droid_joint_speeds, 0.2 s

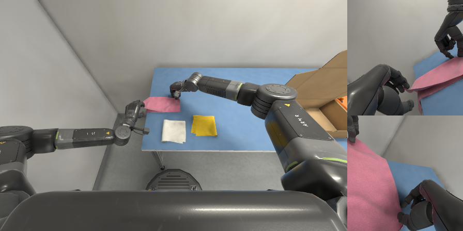R joints 76 20 -96 69 71 -33 13, 597 -8 816, 6 5 -100, 72 69 7, 3, tips 15 34 124, 16 60 126, 6 43 74, -10 40 66, -21 39 59. L joints 58 53 -104 114 -39 -63 121, 490 182 829, 64 -15 -75, -76 0 -65, 24, tips 14 -27 124, 21 -66 125, 4 -65 125, -13 -64 122, -28 -66 109. Torso joints 298. Base. Head 0 54. Camera 82 1 1376, 55 0 -83, 0 -100 0

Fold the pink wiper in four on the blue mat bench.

[0.00, 0.00, 0.00, 0.00, 0.00, 0.00, 0.00, 0.96, 0.000, 0.000, 0.000, 0.000, 0.000, 0.000, 0.000, 0.000, 0.000, 0.000, 0.000, 0.000, 0.000, 0.000, 0.000, 0.00, 0.00, 0.00, 0.00, 0.00, 0.00, 0.00, 0.79, 0.000, 0.000, 0.000, 0.000, 0.000, 0.000, 0.000, 0.000, 0.000, 0.000, 0.000, 0.000, 0.000, 0.000, 0.000, 0.000, 0.000, 0.000, 0.00, 0.00, 0.00]
